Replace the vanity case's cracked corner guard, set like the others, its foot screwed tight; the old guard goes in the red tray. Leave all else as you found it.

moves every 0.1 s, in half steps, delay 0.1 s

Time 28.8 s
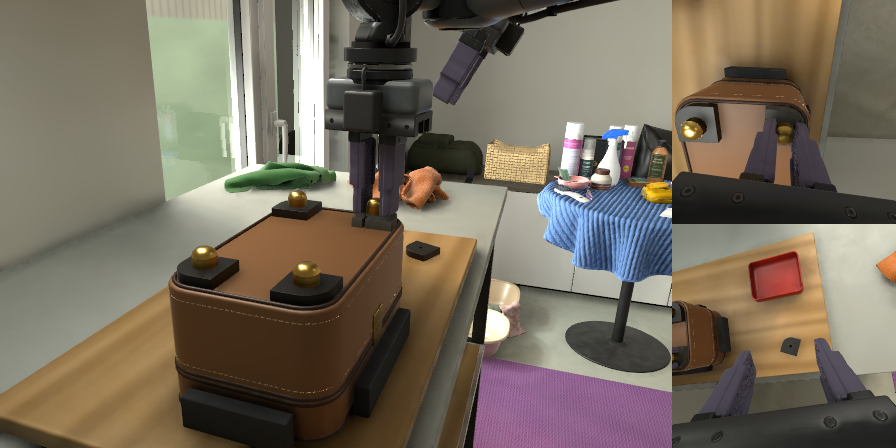C519 R537519441453588504532513594063e627454497 L511542386500600500592500460019e577477336

L500500500500438500500
hold
hold
hold
hold
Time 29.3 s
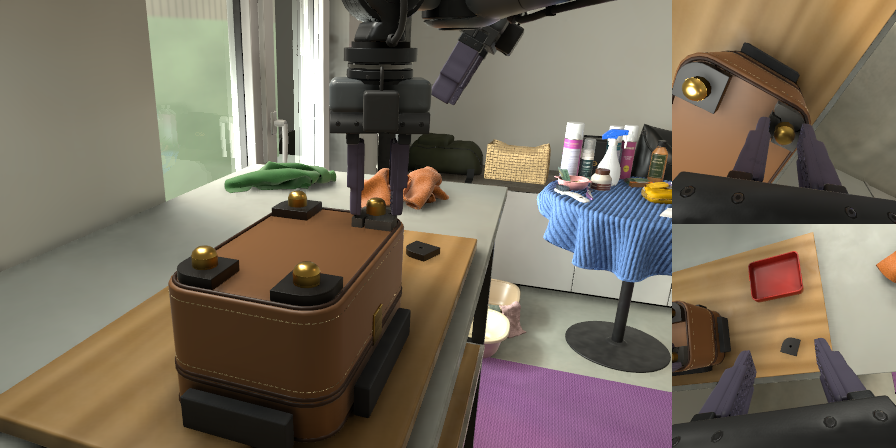C519 R537519441453588504532513594063e627454497 L511542386500600500600500497031e577477337

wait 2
L500500500500546500500
L500500502500592500500
L500500500500608500500
L500500500500608500500
L500500500500608500500
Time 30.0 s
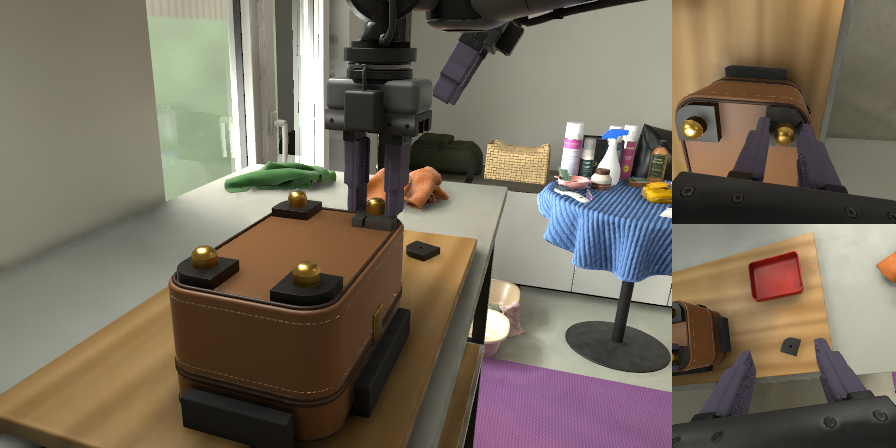C519 R537519441453588504532513594063e627454497 L511542386500600500583500444031e577478332

L500500500500608498500
L500500500502608498500
L500500500502608500500
L500500498500608500500
L498500500500608500500
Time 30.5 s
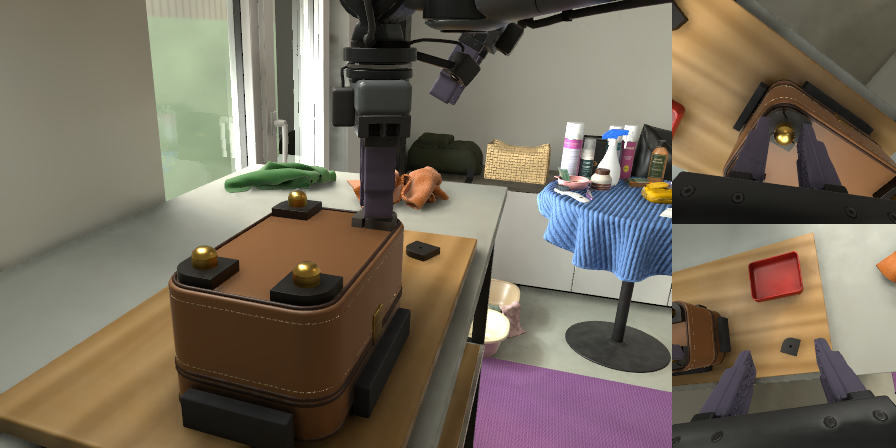C519 R537519441453588504532513594063e627454497 L511542386500600500494500400031e579480328

L500500502500608500500
L502500500500608500500
L500500500500608498500
L498500500500608498500
L500500502500608500500
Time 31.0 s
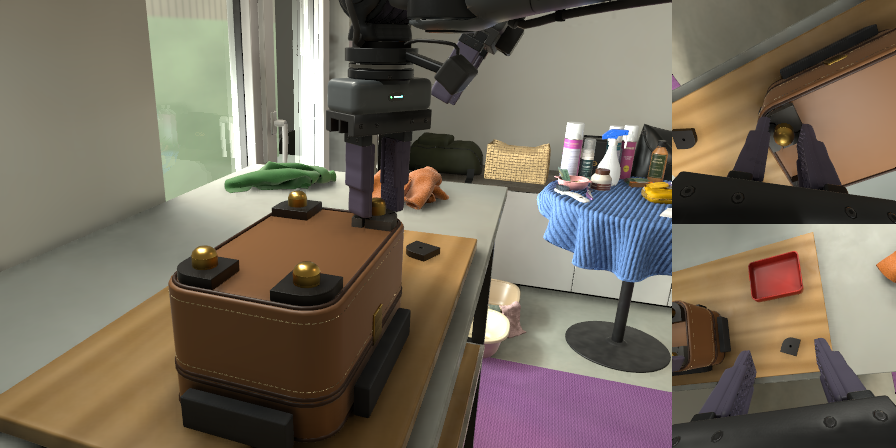C519 R537519441453588504532513594063e627454497 L511542386500600500411500455031e578480326

L500500500500608500500
L500500498500608498500
L500500500500608498500
L500500502500608500500
L500500500500608500500
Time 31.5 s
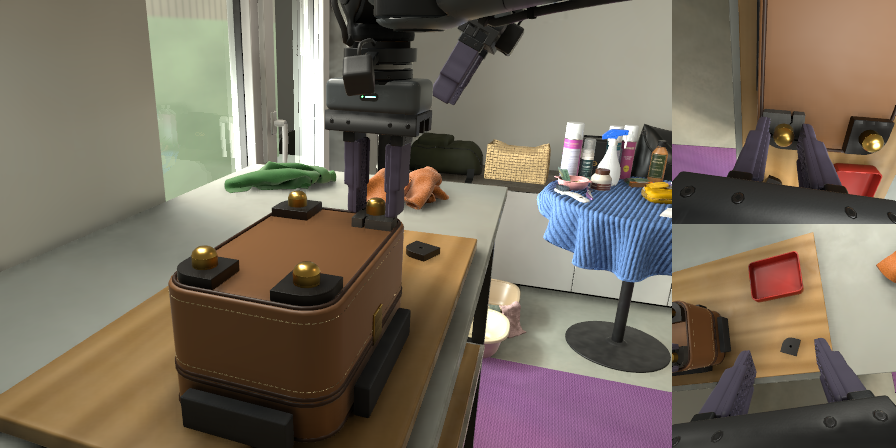C519 R537519441453588504532513594063e627454497 L511542386500600500416500554031e575479327

L500500500500608498500
L500500500500608498500
L498500500500608500500
L500500498500608500500e472490500
L500500500500608498500e492496503
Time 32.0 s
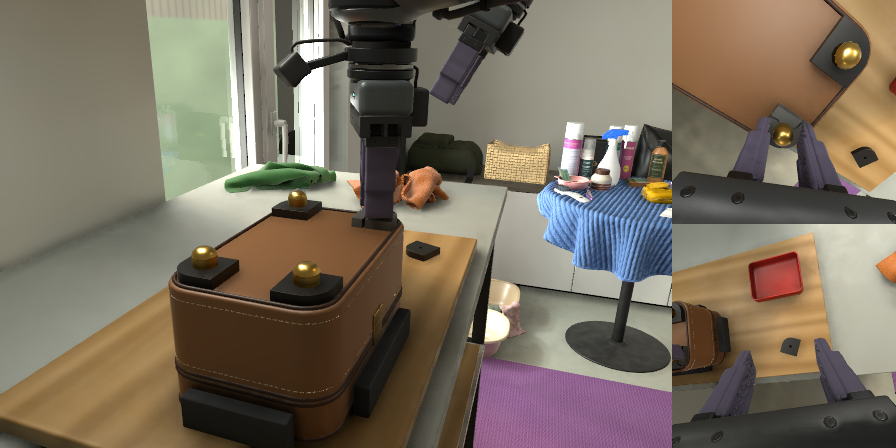C519 R537519441453588504532513594063e627454497 L511542386499600500505500600031e565476327

L502500502500608498500e502500504
L500500500500608500500e500500502
L500500500500608500500e492496499
L500500500500608500500
L500500502500604500482e457484490
